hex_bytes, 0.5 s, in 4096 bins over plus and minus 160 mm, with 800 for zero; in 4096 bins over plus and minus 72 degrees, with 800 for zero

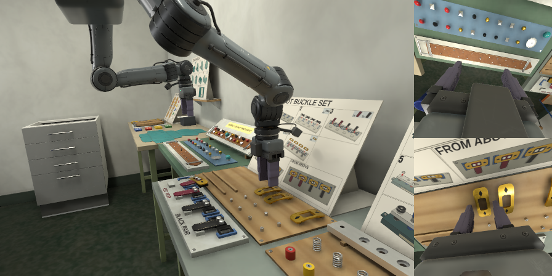R 159 281 733, 0 100 0, 32 0 -95, 44. L -103 128 1284, 0 100 0, 33 0 -94, 94. Base. Camera 1130, -1 20 98, 100 7 0

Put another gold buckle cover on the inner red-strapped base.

8047F889B8007FA7FF888800800800800800800000800800800
